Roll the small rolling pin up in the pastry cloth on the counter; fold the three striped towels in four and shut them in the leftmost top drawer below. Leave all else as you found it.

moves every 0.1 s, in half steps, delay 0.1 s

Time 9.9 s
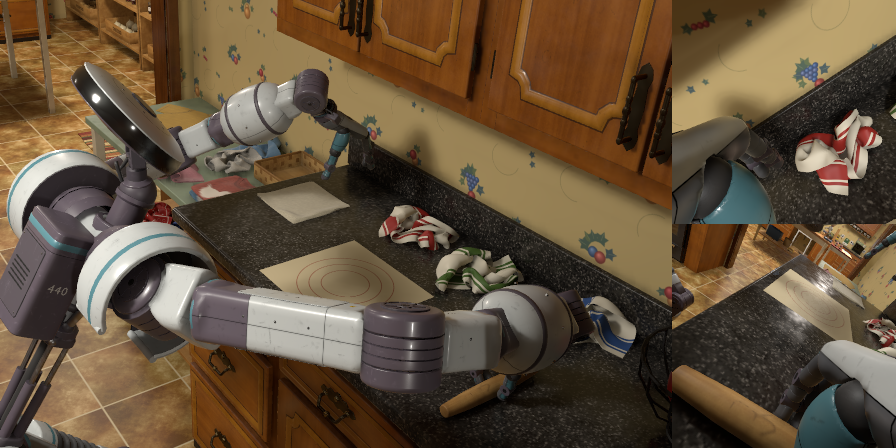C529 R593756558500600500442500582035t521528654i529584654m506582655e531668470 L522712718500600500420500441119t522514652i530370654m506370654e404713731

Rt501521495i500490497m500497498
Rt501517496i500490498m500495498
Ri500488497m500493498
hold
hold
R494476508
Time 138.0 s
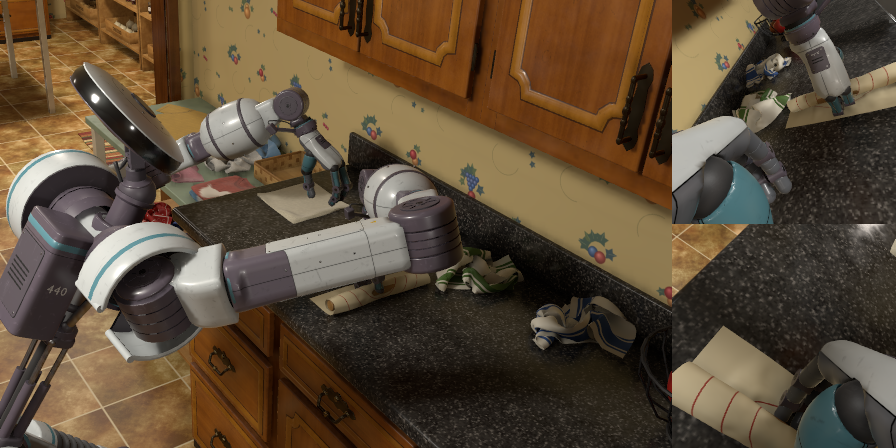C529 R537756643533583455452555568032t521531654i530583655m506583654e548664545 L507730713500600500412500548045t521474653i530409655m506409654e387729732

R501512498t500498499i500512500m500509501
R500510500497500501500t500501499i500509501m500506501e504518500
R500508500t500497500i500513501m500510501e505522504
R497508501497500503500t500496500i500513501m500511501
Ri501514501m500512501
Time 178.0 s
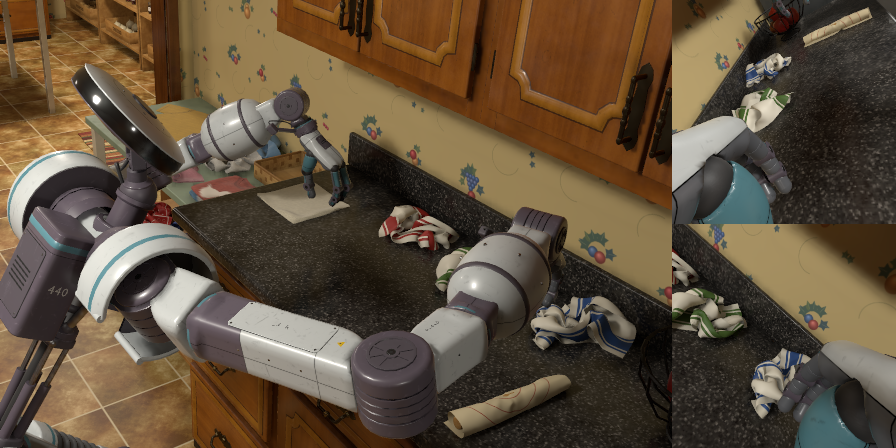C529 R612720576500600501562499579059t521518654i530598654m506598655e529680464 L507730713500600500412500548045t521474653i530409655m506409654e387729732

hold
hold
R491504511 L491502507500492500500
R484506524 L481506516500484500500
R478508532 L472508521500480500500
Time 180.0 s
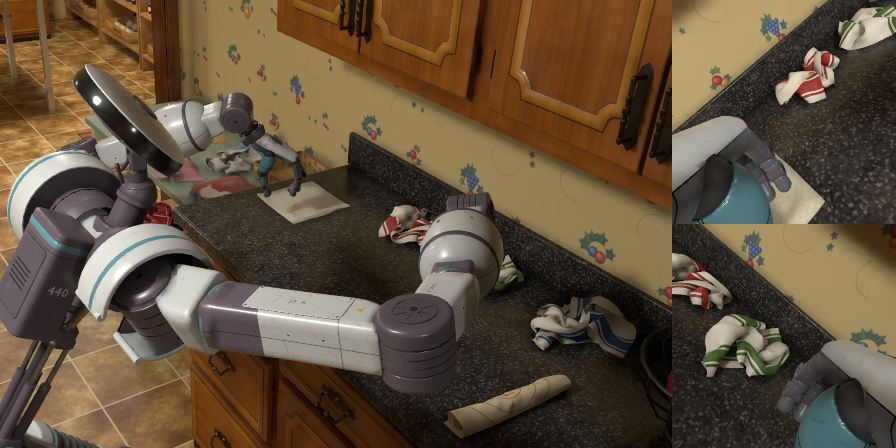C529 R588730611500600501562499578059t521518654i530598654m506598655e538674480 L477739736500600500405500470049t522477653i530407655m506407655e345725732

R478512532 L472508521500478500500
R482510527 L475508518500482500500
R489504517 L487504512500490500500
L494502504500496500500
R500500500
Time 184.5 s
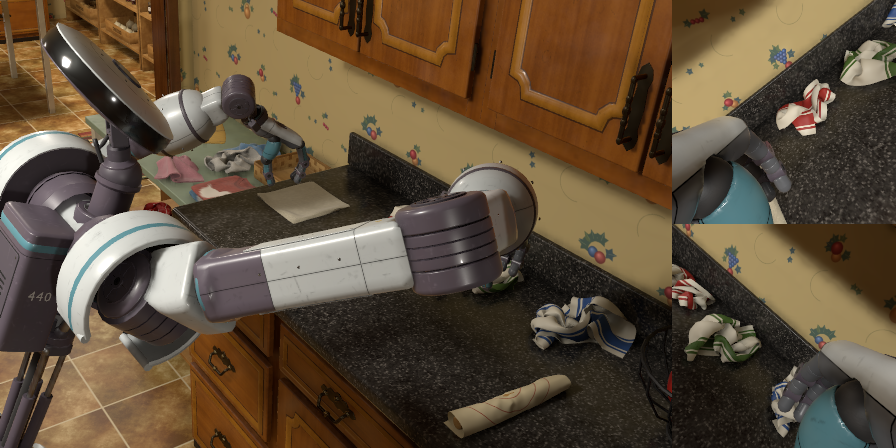C529 R593707584500600501563499578059t521518654i530598654m506598655e540620459 L481715706500600500410500456050t522477653i530407655m506407655e353710693

E542504
E574507
E596510
E597510
E576508
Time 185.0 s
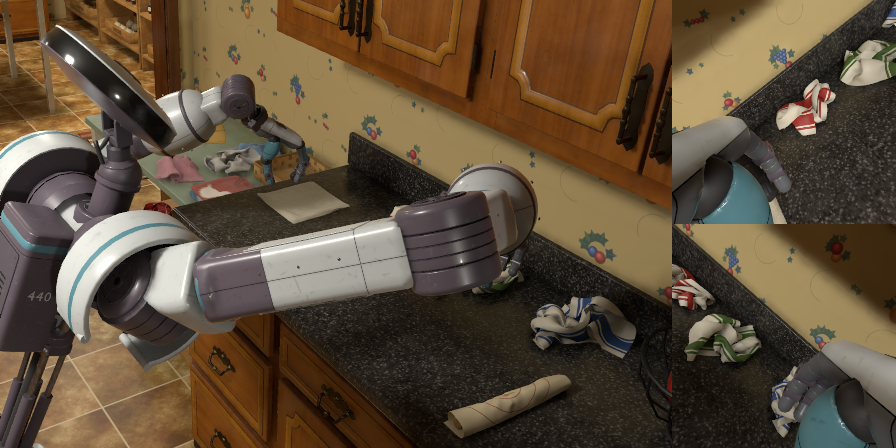C529 R593707584500600501563499578059t521518654i530598654m506598655e540620459 L481715706500600500410500456050t522477653i530407655m506407655e353710693

hold
hold
hold
hold
hold
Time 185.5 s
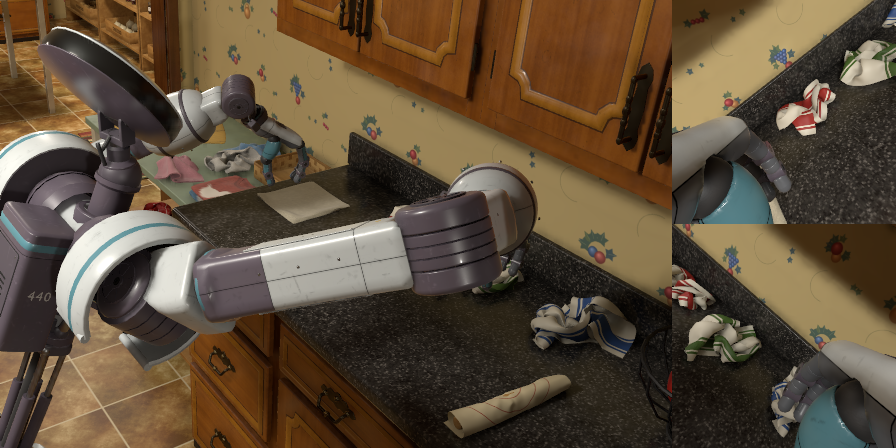C529 R593707584500600501563499578059t521518654i530598654m506598655e540619459 L481715706500600500410500456050t522477653i530407655m506407655e353710693

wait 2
L478506495502498496500
L454512491505496493500t500499500i500501500m500501500
L436518488505496491500t500496500i500503500
L432518486507496489500t500499500i500502500
L437520486505496491500t500497500i500502500m500501500
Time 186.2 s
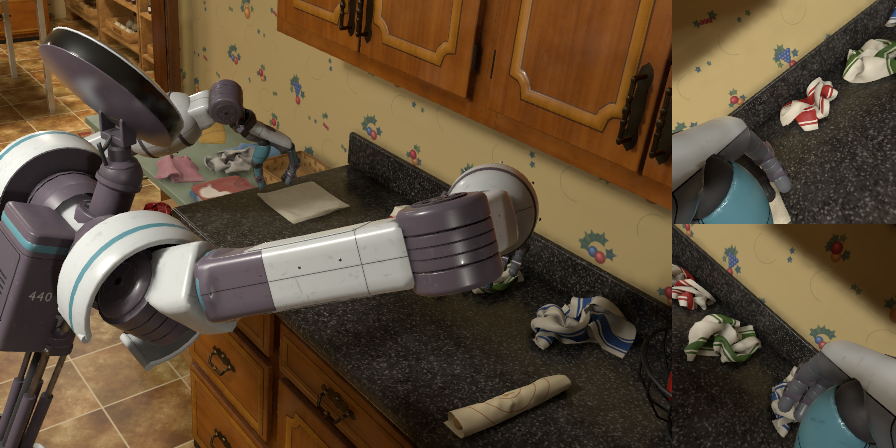C529 R593707584500600501563499578059t521518654i530598654m506598655e540620459 L474718705504600503411505454048t522476653i530408655m506408655e341707691

L446522487505496491500t499500500i501500500m500501500
L451522488505496491500t500499500i500501500m500502500
L457522488504498492500t500498500i500503500m500501500e417366480
L460518489504498492500t501494499i500505499m500502499
L463518489504498492500t500499500i500499500m500501500
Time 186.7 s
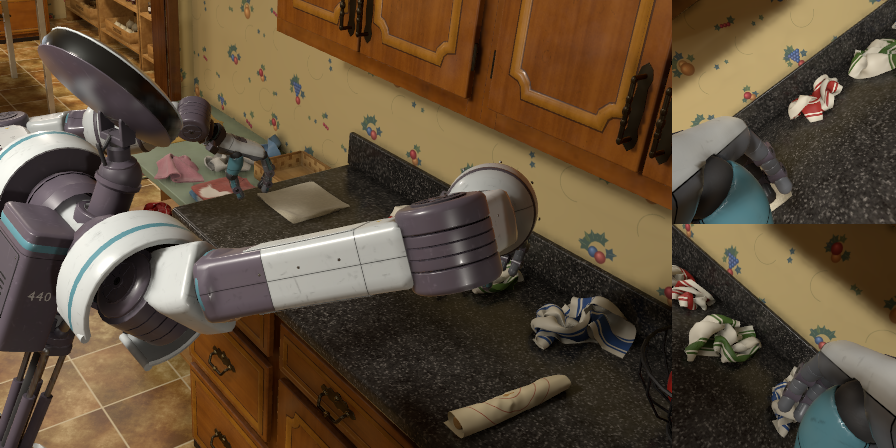C529 R593707584500600501563499578059t521518654i530598654m506598655e540620459 L461723702512599508414514451044t521474653i530410655m506409655e316685685

L461524483504498492500i500499500m500502500e467340472
L450536479504496489500t500499500i500501500m500501500e471360464
L437544474506494485500t500501500i500501500m500500501
L436548469509496482500t500499500i500501500m500501500
L441550466510496481500t500492499i500505499m500503499
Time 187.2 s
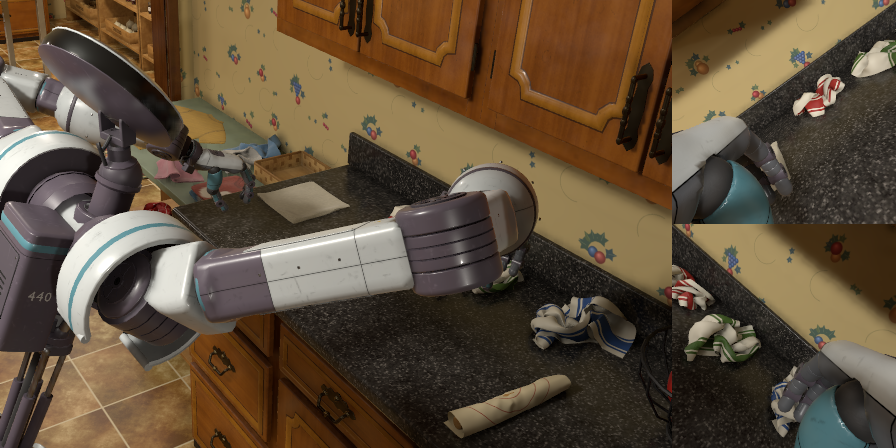C529 R593707584500600501563499578059t521518654i530598654m506598655e540619459 L449731698521597514417525450039t522471653i530413654m506411654e306648677

L445552467512498483500t500498500i500501500m500503499
L448556468510498484500t500494499i500504499m500503499
L449562466510498484500t500502501i500499501m500500501
L451566468512496483500t500501500
L454570468513498481500t500495499i500503499m500501500
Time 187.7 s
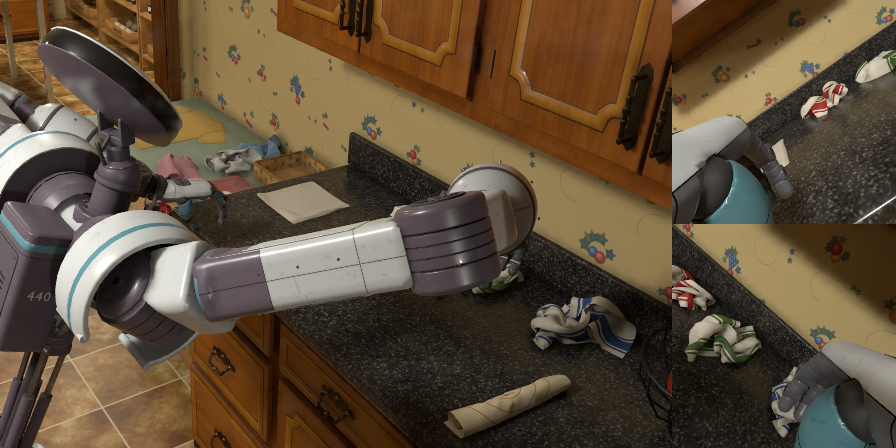C529 R593707584500600501563499578059t521518654i530598654m506598655e540619459 L435744689535591523424542451031t522466652i530416654m506414654e296648669

L460574473513498481500t500500501i500502500m500503500
L467582478512498480500t500498500i500503500m500502500
L480586485512498480500t500493498i500506499m500503499
L491586492512498483500t499500500i499500500m500501500
L500584497511498486500t500503501i500498500
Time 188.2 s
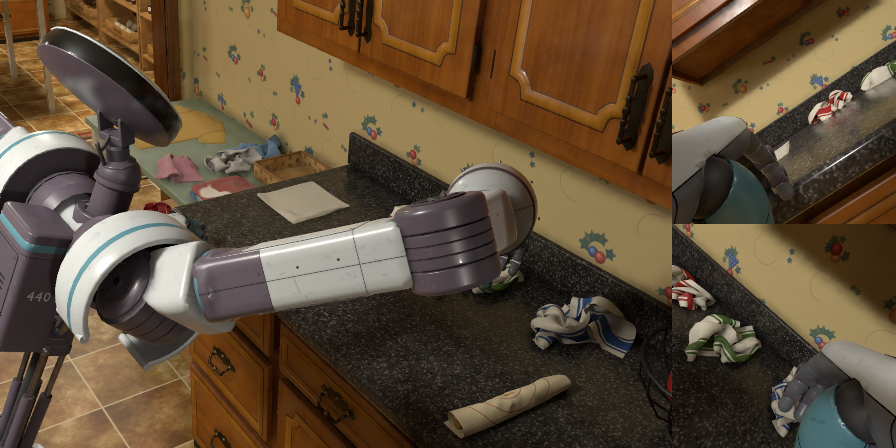C529 R593707584500600501563499578059t521518654i530598654m506598655e540619459 L426763683550580534435561455026t522464652i530419654m506416654e298660673

L502580499510498487500i500496501
R500500500 L504576499510500487500m500501500
L504574499510500490500
L508570501508500491500
L510564502508498491500
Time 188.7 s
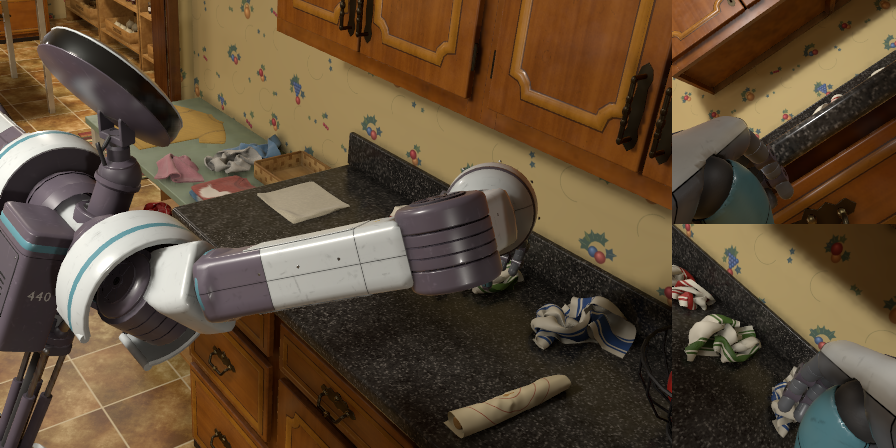C529 R593707584500600501563499578059t521518654i530598654m506598655e540619459 L427781683559570540443571460029t522467653i530417655m506417654e308681680

L508548504505498493500i500501500
L504524502
L501504502500500500500
L499500498500500500500
hold
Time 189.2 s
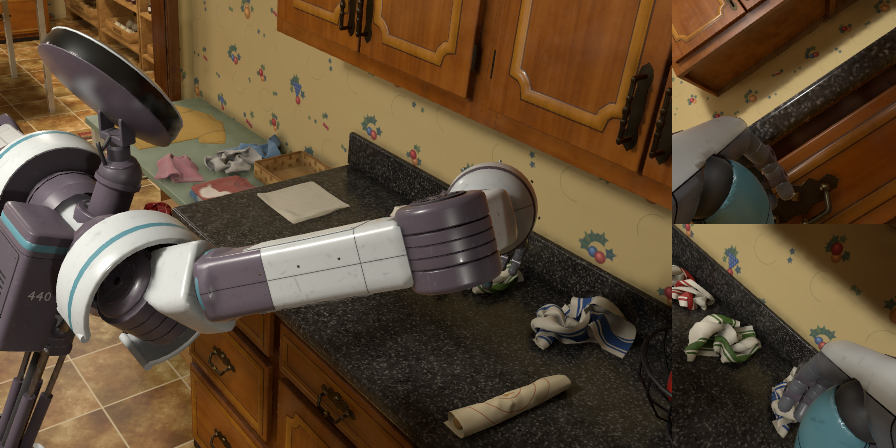C529 R593707584500600501563499578059t521518654i530598654m506598655e540619459 L428793684563565544447576463029t522467653i530418655m506418654e313692682

hold
hold
L501500502
L500500503
L500500503
hold
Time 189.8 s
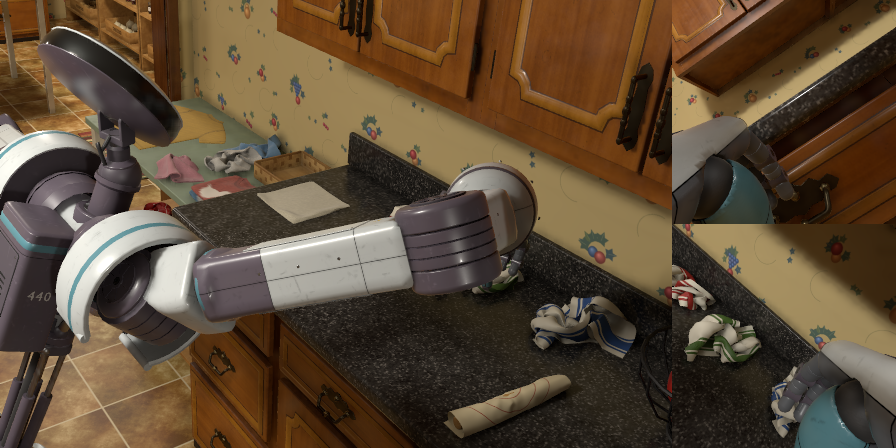C529 R593707584500600501563499578059t521518654i530598654m506598655e540619459 L428793684563565544447576463029t522467653i530418655m506418654e313692682

hold
L508506504t500498500i500501500
L515514506t500494499i500504499m500501500
L519518508t500499500i500501500m500499500
L518518509t500494498i500504499m500502499
L518518509t500501500i500499500m500501500
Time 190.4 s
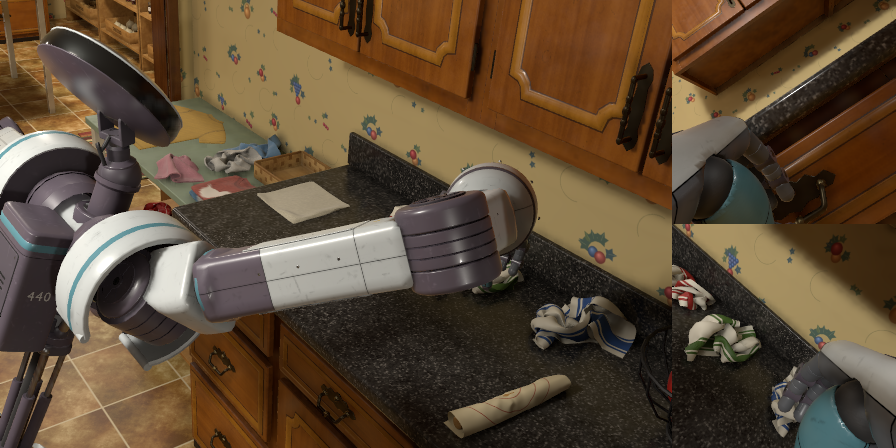C529 R593707584500600501563499578059t521518654i530598654m506598655e540619459 L431795685563565544447576463024t522463653i530420654m506418654e315694682

L516516507t500499500i500501500m500501500
L511508504t501491498i500505499m500502500
Lt502481494i500512496m500505498
L500500500t499503501i500499501m500500501
Lm500500501
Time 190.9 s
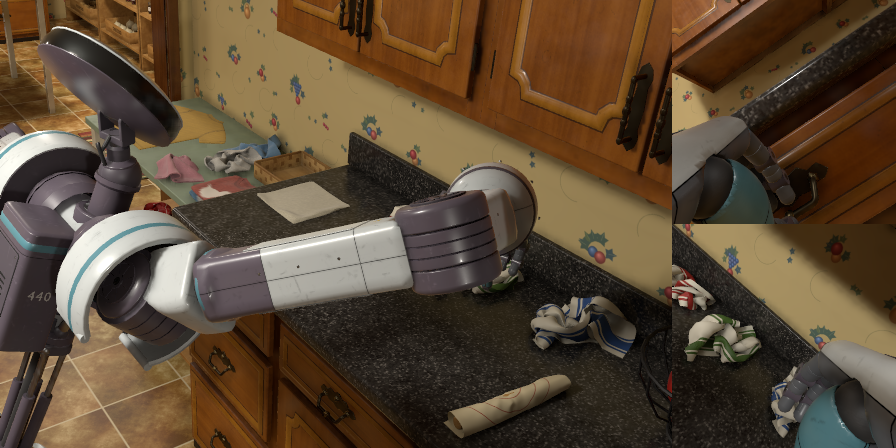C529 R593707584500600501563499578059t521518654i530598654m506598655e540619459 L434798687563564544447576463015t522458652i530424653m506420654e317698683

hold
hold
Lt500501500
L500500497
hold
hold
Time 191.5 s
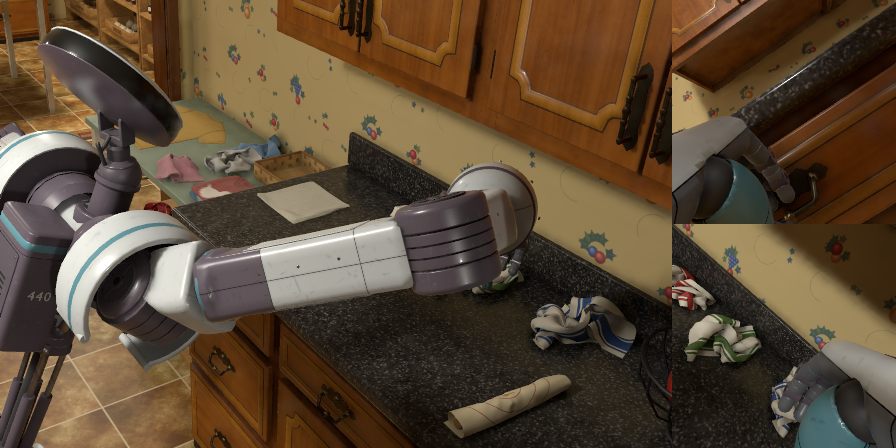C529 R593707584500600501563499578059t521518654i530598654m506598655e540619459 L434798687563565544447576463022t521463653i530421655m506421654e317698683

hold
L501502502
L504506505
L507508505
L508508506
L507506505
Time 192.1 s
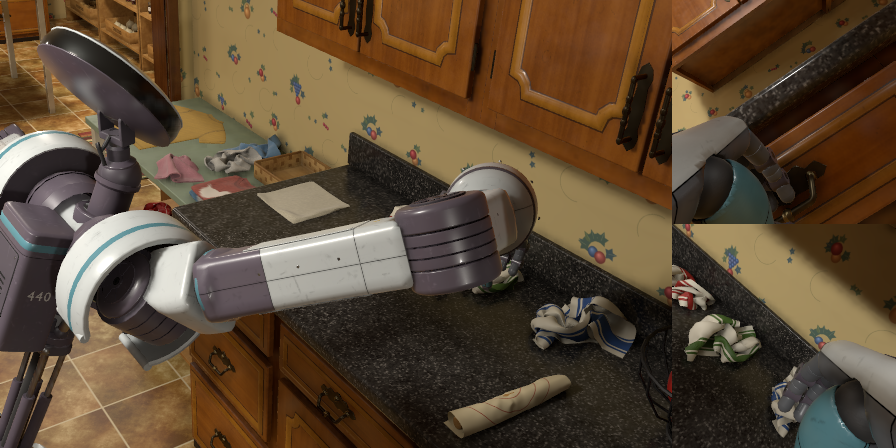C529 R593707584500600501563499578059t521518654i530598654m506598655e540619459 L435799687563564544447576463022t521463653i530421655m506421654e318699683

L507506505
L507508505
L508508506
L509508505
L507506502e511504504
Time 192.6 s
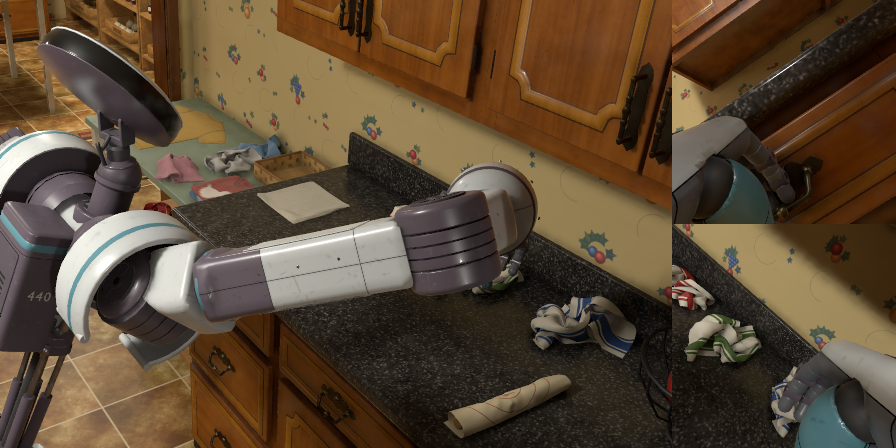C529 R593707584500600501563499578059t521518654i530598654m506598655e540619459 L437801689563564544447576463022t521463653i530421655m506421654e319701683

L500500500
Lm500498501
hold
hold
hold
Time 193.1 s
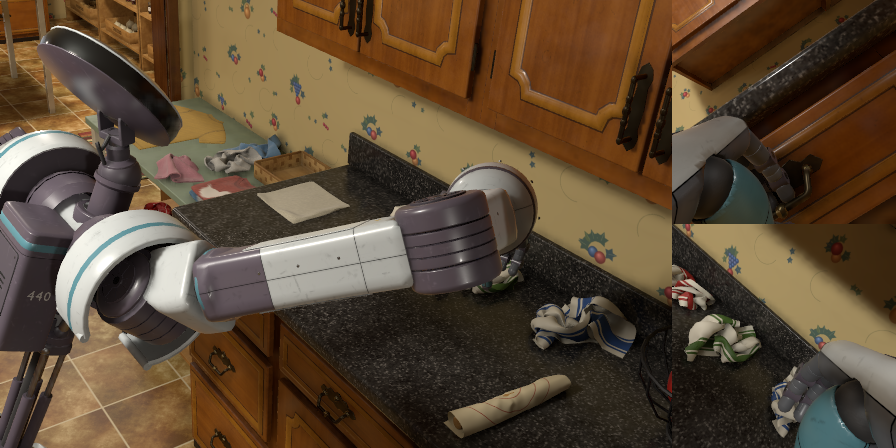C529 R593707584500600501563499578059t521518654i530598654m506598655e540619459 L437801689563564544447576463021t521463653i530421655m506422654e320701684

Lm500498500
Li500502500m500500501
L500500500t500496500i500505500m500504500
hold
Lt500496501
Lt501496499i500504499m500502499
Lt501500500i500501500m500501500
Lt500497499i500502499
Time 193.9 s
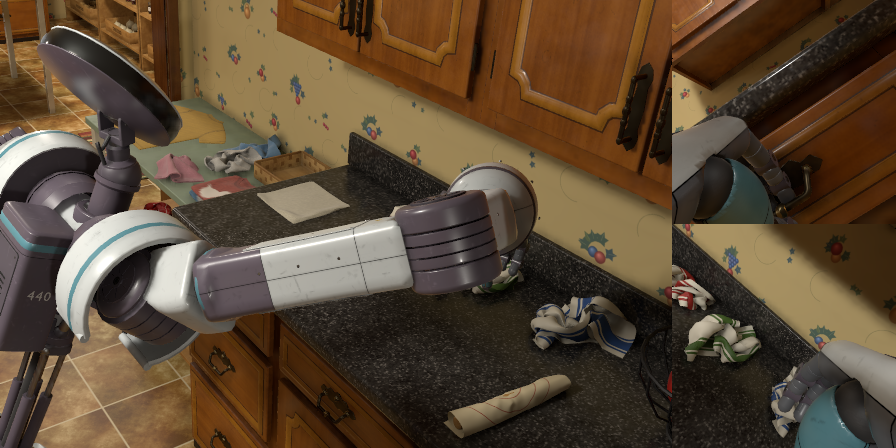C529 R593707584500600501563499578059t521518654i530598654m506598655e540619459 L437801689563564544447576463011t522458653i530427654m506426654e320701684

Lt501489497i500507498m500503499
Lt502478493i500514495m500507497
Lt503471488i499520492m501509496
Lt503476489
Lt503476490i500519492m501508497
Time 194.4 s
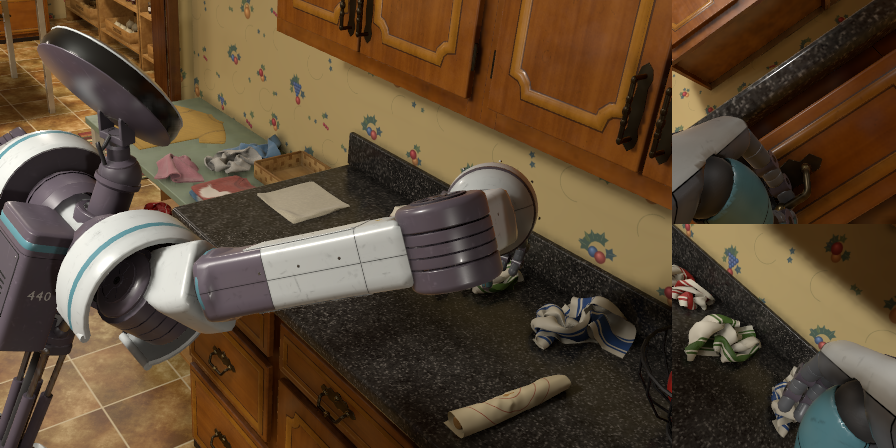C529 R593707584500600501563499578059t521518654i530598654m506598655e540619459 L437802689563565544447576463000t522449651i529430654m506429653e320701684

hold
hold
Lt502477490i498517493m500505498
hold
L492492494t502476490m500506498
L486492489
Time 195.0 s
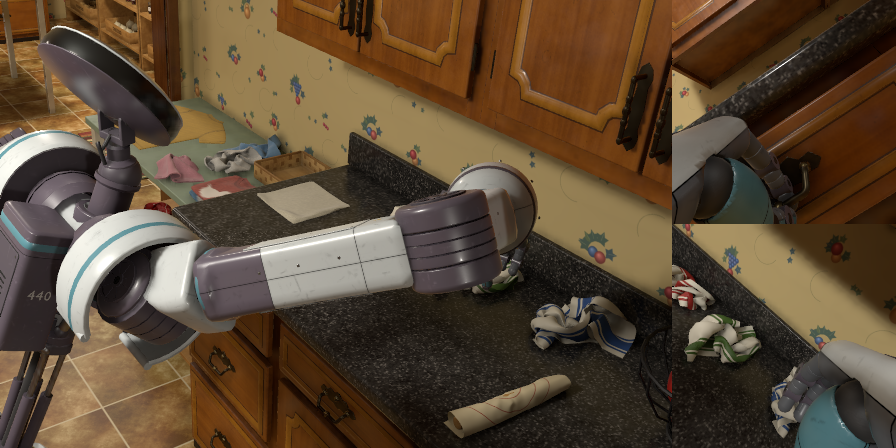C529 R593707584500600501563499578059t521518654i530598654m506598655e540619459 L437802689562565544447576463000t523448651i530434653m507433652e320701684

L479494484
L476494483t503475489i500518492m500506497
L475492482
L474492480
L472492479
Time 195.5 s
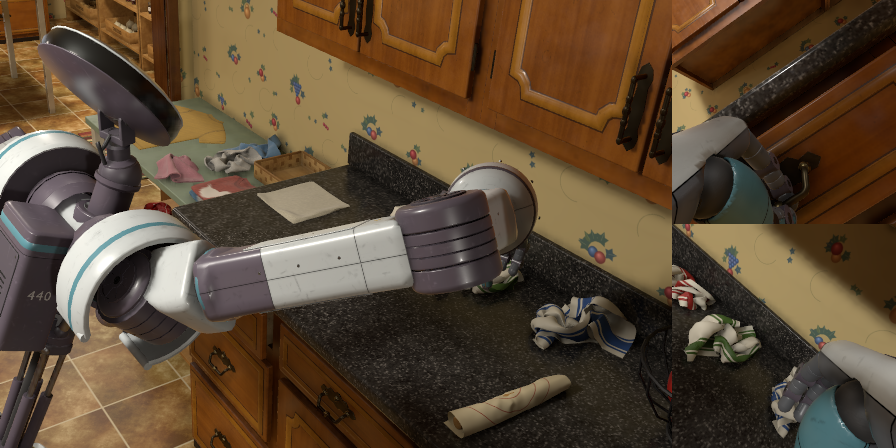C529 R593707584500600501563499578059t521518654i530598654m506598655e540619459 L433802686562565544447576463000t522447651i530434653m506434653e319700683

L470492478
L470492478
L468492477
L467492475
L467492475
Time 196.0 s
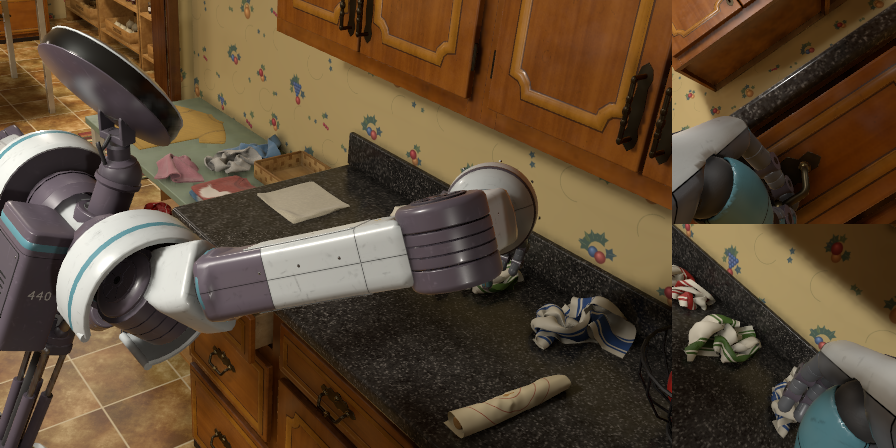C529 R593707584500600501563499578059t521518654i530598654m506598655e540619459 L427802682562565544447576463000t522447651i531434653m506435652e316699682

L464492475
L464492475
L464492475
L464492475
L464492475
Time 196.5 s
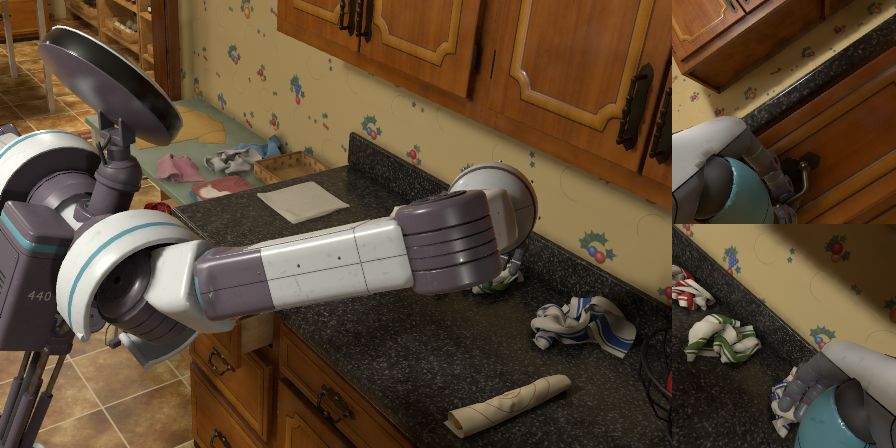C529 R593707584500600501563499578059t521518654i530598654m506598655e540619459 L418802676562565544447576463000t522447651i531434653m506435652e313697681

L464492475
L464492475
L464492475
L465492477
L467492475
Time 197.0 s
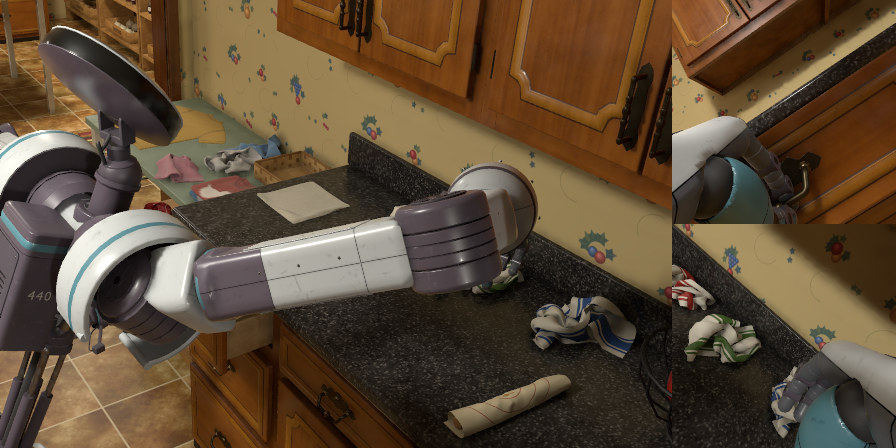C529 R593707584500600501563499578059t521518654i530598654m506598655e540619459 L410802670562565544447576463000t522447651i531434653m506435652e311696680

L468492477
L470492478
L471492480
L471492480
L472492481
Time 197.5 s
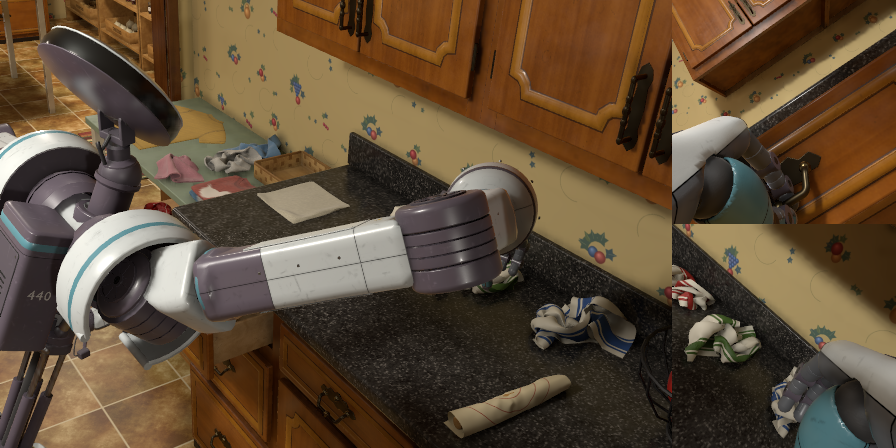C529 R593707584500600501563499578059t521518654i530598654m506598655e540619459 L403802665562565544447576463000t522447651i531434653m506435652e309695679

L475492482
L476492483
L477492485
L484492490
hold
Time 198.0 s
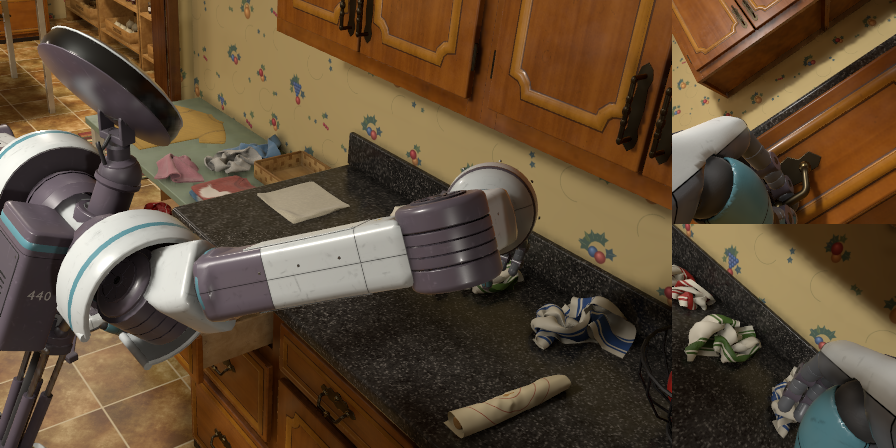C529 R593707584500600501563499578059t521518654i530598654m506598655e540619459 L397802661562565544447576463000t522447651i531434653m506435652e308695678

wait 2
L496490498
L491490495
L488492492
L487492490
L487490490
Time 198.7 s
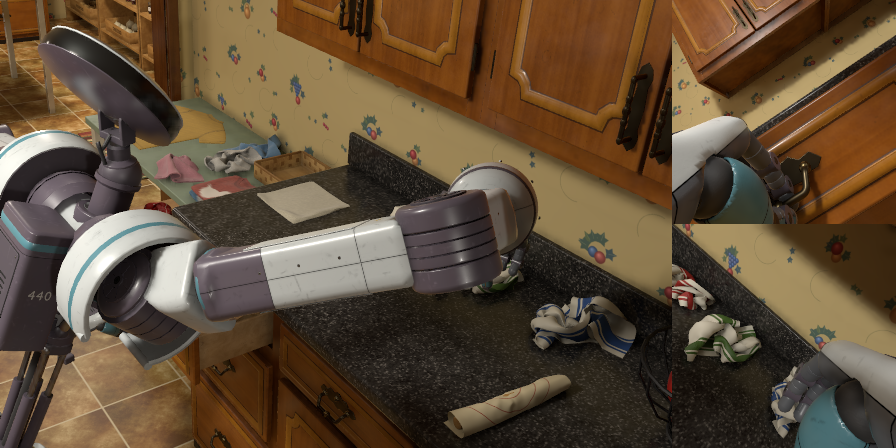C529 R593707584500600501563499578059t521518654i530598654m506598655e540619459 L395802660562565544447576463000t522447651i531434653m506435652e308695678

L485490491
L485492491
L487492490
L487490490
L485490491
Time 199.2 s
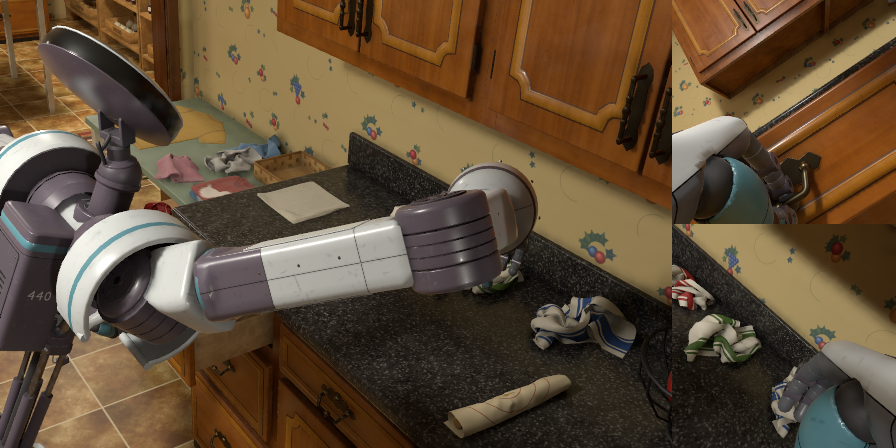C529 R593707584500600501563499578059t521518654i530598654m506598655e540619459 L393802658562565544447576463000t522448651i531435653m506435652e308695678

L485492491
L487492490
L487490490
L485490491
L485492491
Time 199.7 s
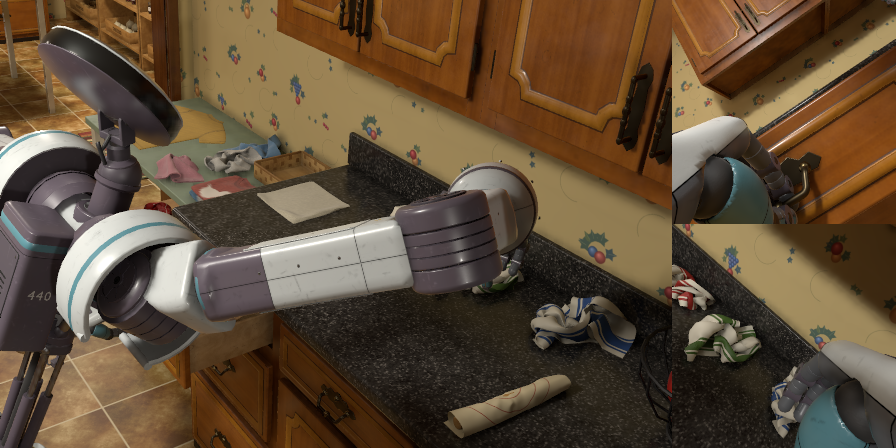C529 R593707584500600501563499578059t521518654i530598654m506598655e540619459 L390802656562565544447576463000t522448651i531435653m506435652e307695677

L485492491
L485490491
L485490491
L488492492
L488492492
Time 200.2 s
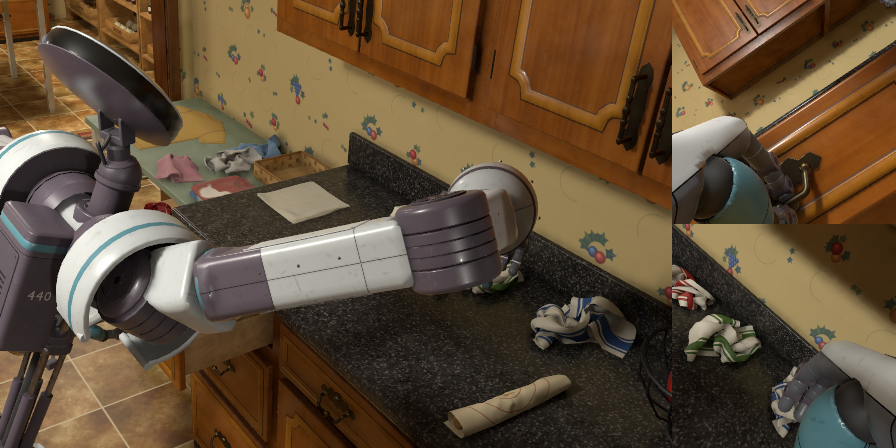C529 R593707584500600501563499578059t521518654i530598654m506598655e540619459 L388802655562565544447576463000t522448651i531435653m506435652e307695677

L485490491
L485490491
L485490491
L485492491
L485492491
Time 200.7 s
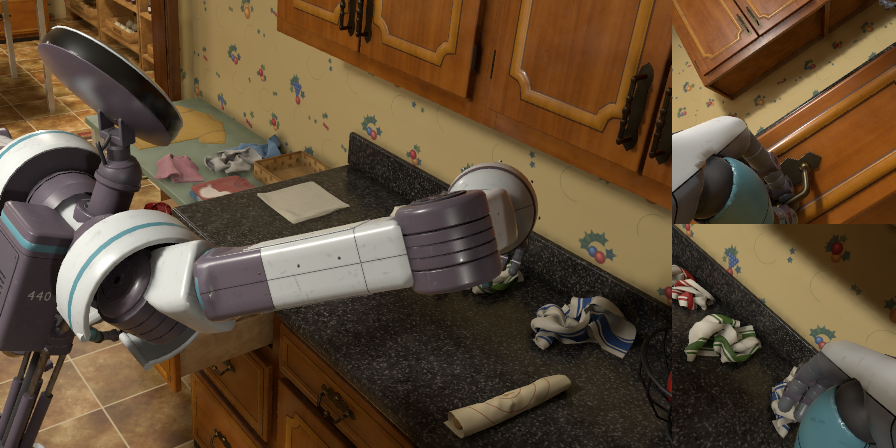C529 R593707584500600501563499578059t521518654i530598654m506598655e540619459 L385802653562565544447576463000t522448651i531435653m506435652e306696677

L485490491
L485490491
L485490491
L487492490
L485492491
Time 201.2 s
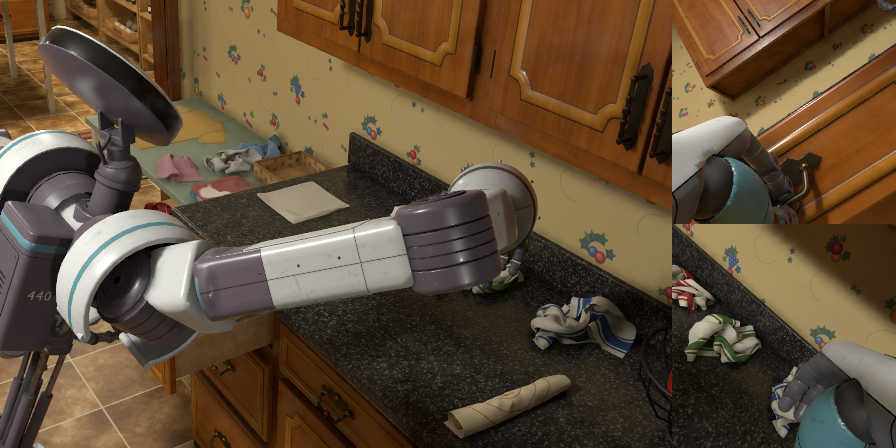C529 R593707584500600501563499578059t521518654i530598654m506598655e540619459 L383802651562565544447576463000t523448651i531435653m506435652e306696676

L485490491
L485490491
L485490491
L485490491
L485492491
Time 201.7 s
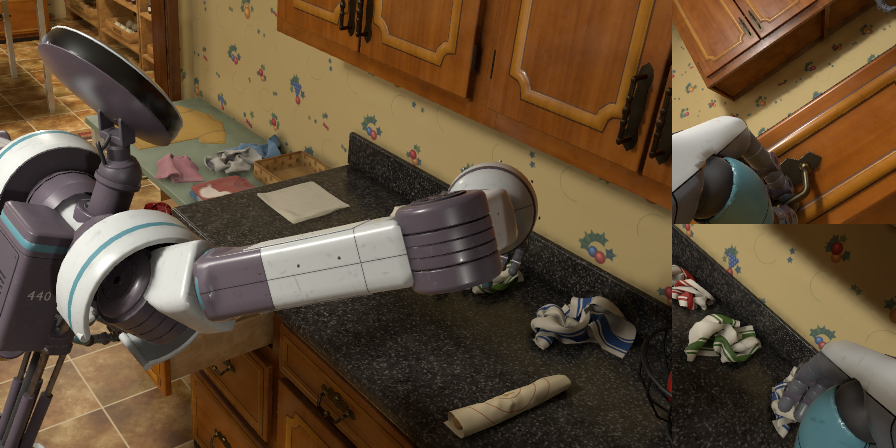C529 R593707584500600501563499578059t521518654i530598654m506598655e540619459 L380802649562565544447576463000t523448651i531435653m506435652e306696676

L485492491
L485490491
L485490491
L485490491
L485490491
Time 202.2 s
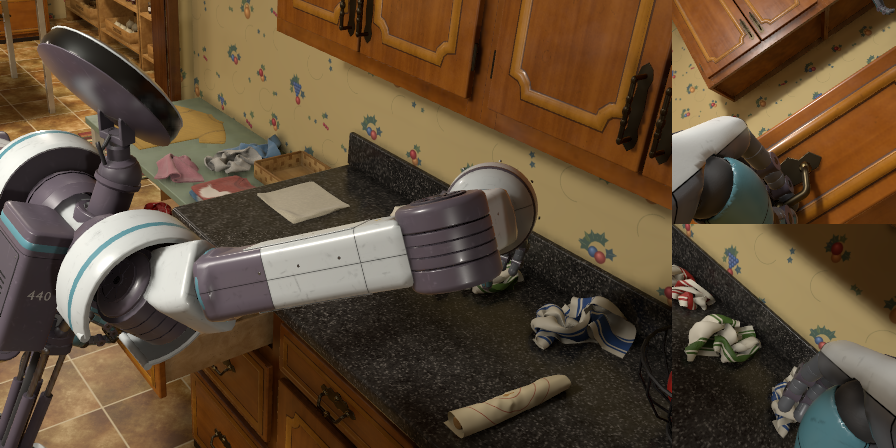C529 R593707584500600501563499578059t521518654i530598654m506598655e540619459 L378802647562565544447576463000t523448651i531435653m506435652e305697676

L485492491
L485492491t503473488i498517493
L485490491
L485490491
L485490491
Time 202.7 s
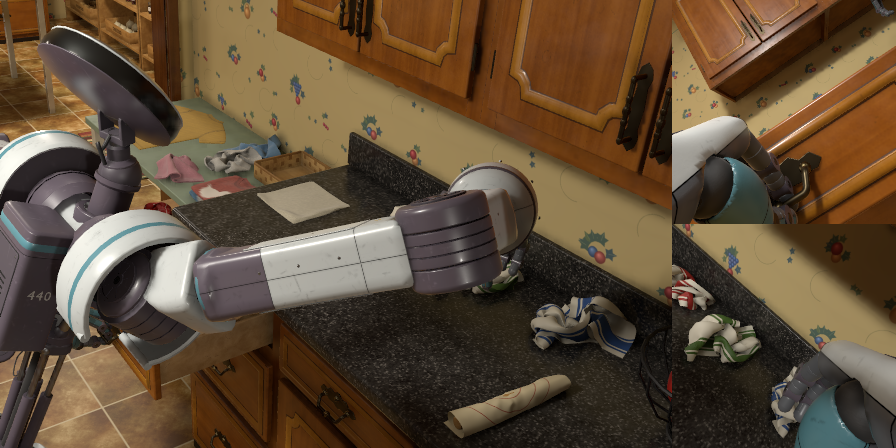C529 R593707584500600501563499578059t521518654i530598654m506598655e540619459 L375802646562565544447576463000t522448651i530435653m506435652e305697675

L485492491
L485492491
L485490491
L485490491
L485492491
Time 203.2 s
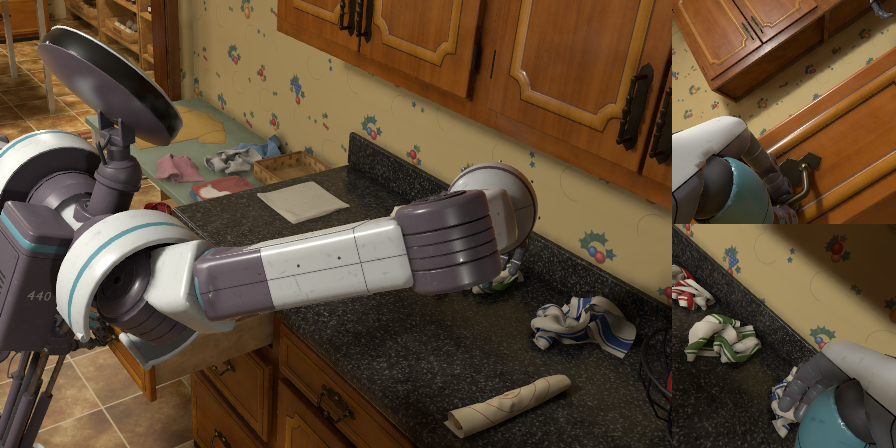C529 R593707584500600501563499578059t521518654i530598654m506598655e540619459 L372802644562565544447576463000t522448652i530435654m506435652e305698675

L485492491
L485490491
L487490493
hold
hold
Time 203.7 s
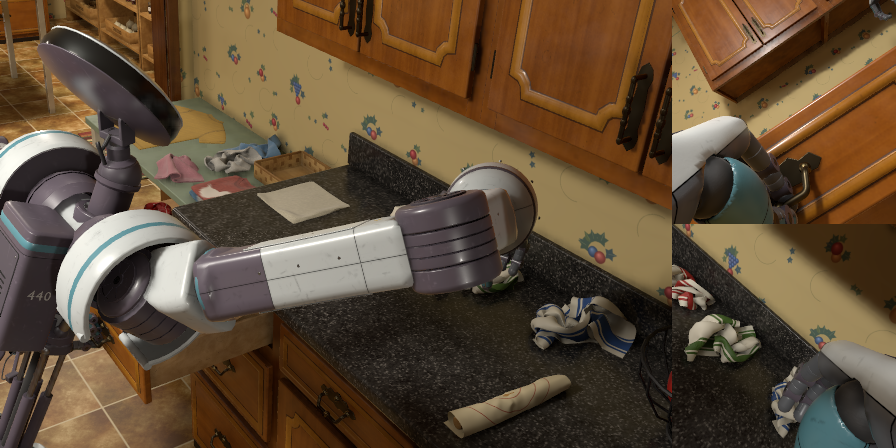C529 R593707584500600501563499578059t521518654i530598654m506598655e540619459 L370802642562565544447576463000t522448652i530435654m506435652e304698674

hold
L496490498t501486495i500509497m500502499
Lt501500500i500501500m500501500
L497490500t500501500i500499500m500499500
hold
Lt500498499i500499499m500499499
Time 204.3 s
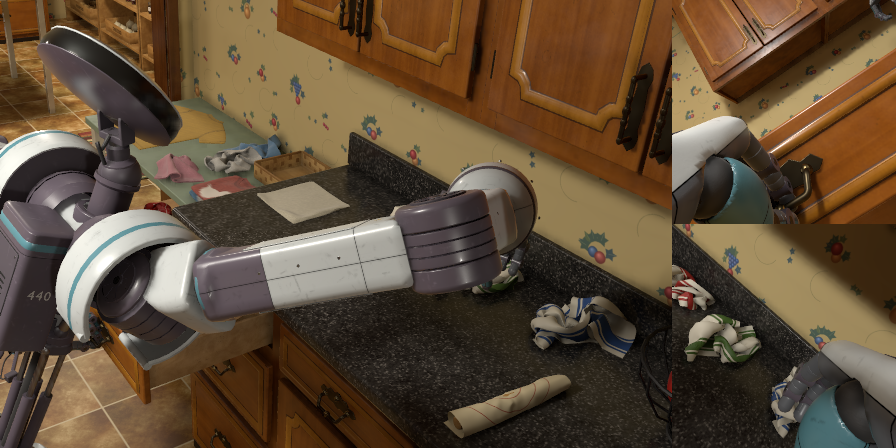C529 R593707584500600501563499578059t521518654i530598654m506598655e540619459 L370802642562565544447576463000t523452653i530433654m506434653e304698674

Lt500498499i500499500m500499500
Lt500501499i500494500m500495500
L493492495t500499498i500496500m500497499
L486484489t499504499i500494500m500493500
L479476484t499501500i500498501m500497501
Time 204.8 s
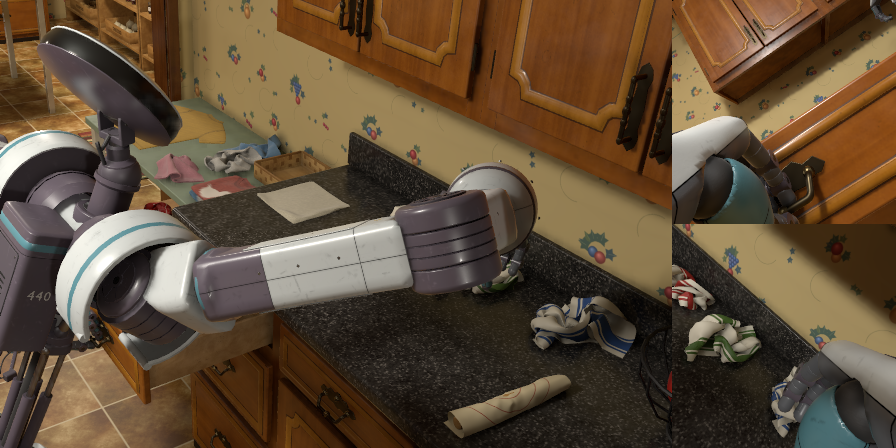C529 R593707584500600501563499578059t521518654i530598654m506598655e540619459 L369800641562565544447576463007t522456652i530429654m506429652e304697674

L475474482t499506500i500494501m500494502
L476474483t500506501m500495501
L476476483t500509501i500492500m500492501
L479480486i500494500m500494500
hold
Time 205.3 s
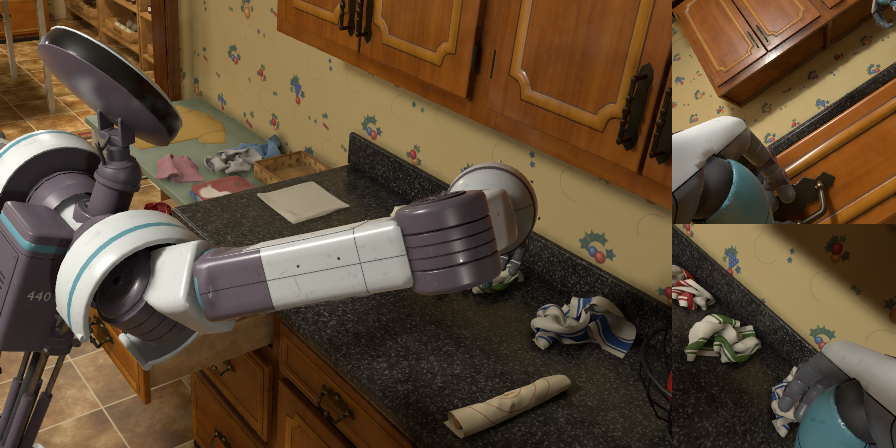C529 R593707584500600501563499578059t521518654i530598654m506598655e540619459 L362794637562565544447576463024t521464653i530420654m506420654e302693674

Lt500502500i500498500
hold
L500500500
hold
hold
L500500497
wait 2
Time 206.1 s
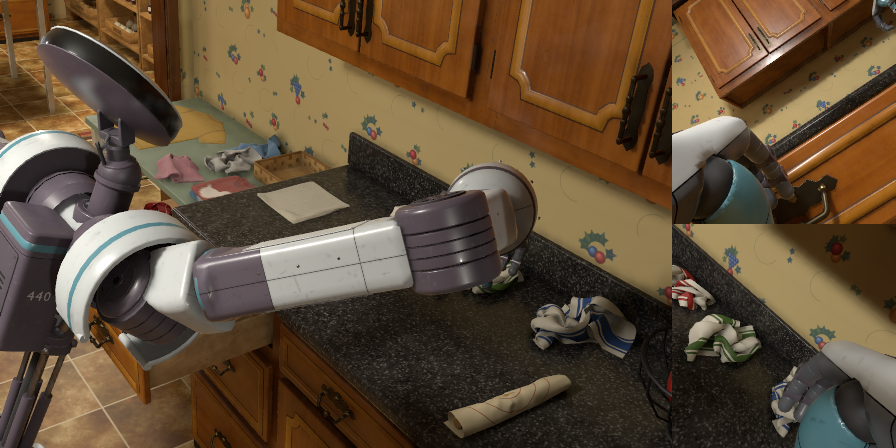C529 R593707584500600501563499578059t521518654i530598654m506598655e540619459 L362793636562565544447576463029t521467653i530417655m506417654e302693674

hold
L495476507503500497500
L490452516505500493500
L488440520505498493500
L489440522506498492500
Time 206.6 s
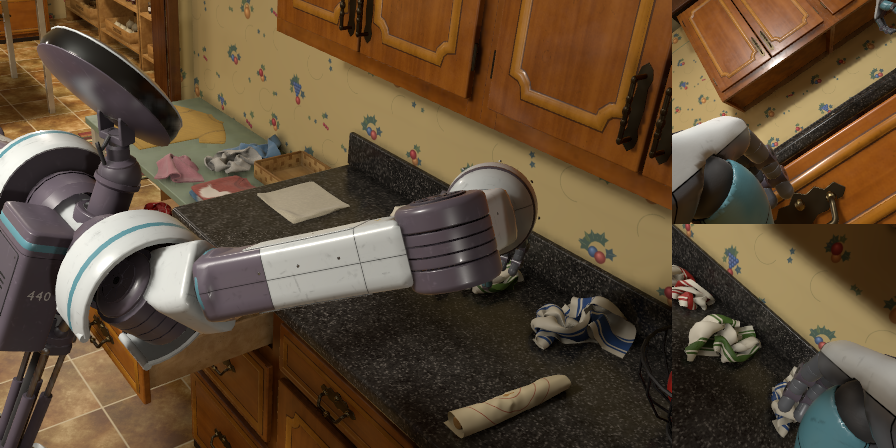C529 R593707584500600501563499578059t521518654i530598654m506598655e540619459 L361788637563563545449578464029t521467653i530417655m506417654e301689674

L491440523506498492500
L490438526507500489500
L490442526507500489500
L491446528507498489500
L494452531507498489500
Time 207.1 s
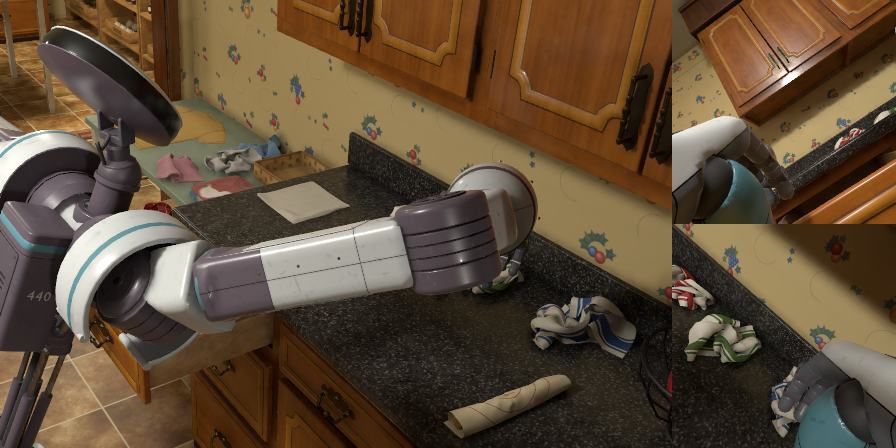C529 R593707584500600501563499578059t521518654i530598654m506598655e540619459 L358773643567556549454583468030t521467653i530417655m506417654e301676676

L495458535505498491500
L501462543503500497500e498446494
L508466551500502500500e498430494
L518468563500502503500e498420491
L527472571498502504500
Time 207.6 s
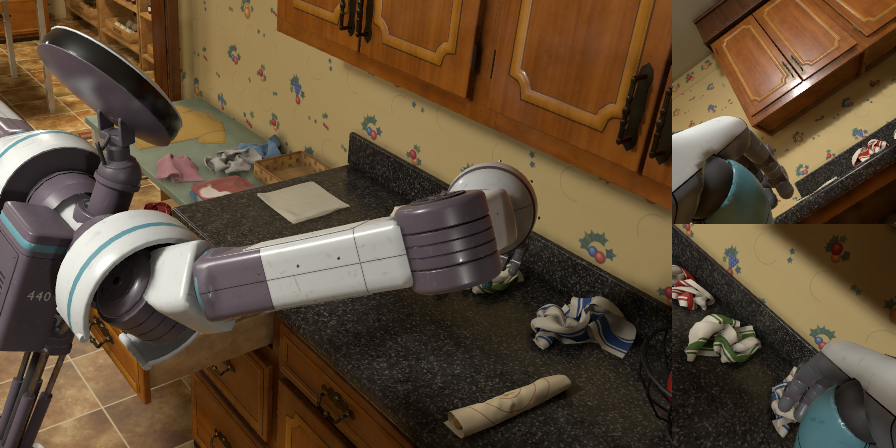C529 R593707584500600501563499578059t521518654i530598654m506598655e540619459 L358762652569551551459586470029t521467653i530417655m506417654e301662675

L537472581498502504500
L544476586497504503500
L552476586498504504500
L559476586497502505500
L565474576497502505500
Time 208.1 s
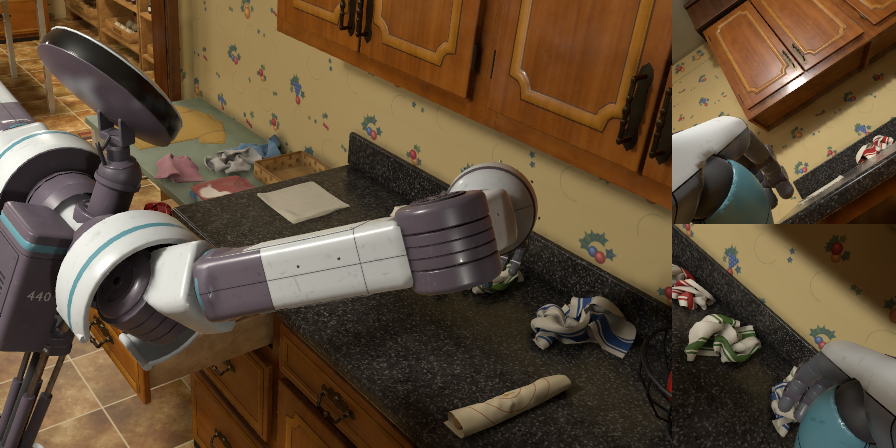C529 R593707584500600501563499578059t521518654i530598654m506598655e540619459 L368755674569554547455584470030t521467653i530417655m506417654e301643673

L568474568497502505500t500501500i500499500m500498500
L572474560495502509500e498458481
L577472553493502511500t500502500i500498500
L582470547492502512500i500499500
L585472544493502513500t500502500i500498500m500499500
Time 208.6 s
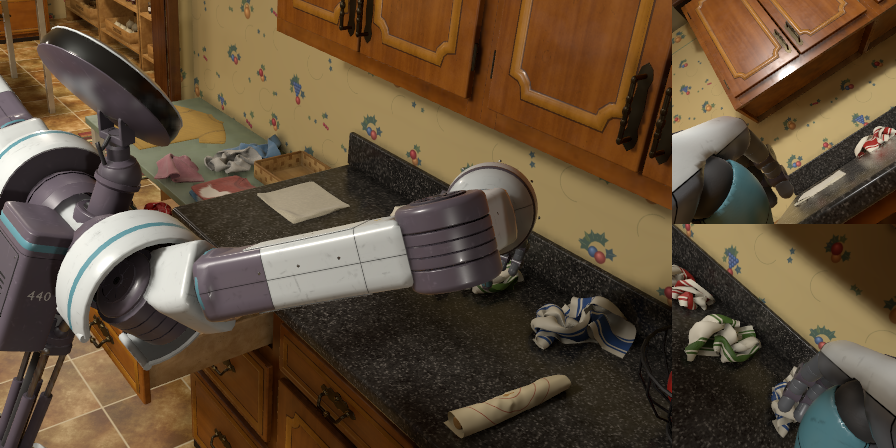C529 R593707584500600501563499578059t521518654i530598654m506598655e540619459 L386749691567561543449580467032t521468653i530416655m506416654e302631668

L589472543493502513500i500499500
L592472541493502513500t500502500i500499500m500498500
L594472537493502513500i500499500
L589474533492502512500
L558482520
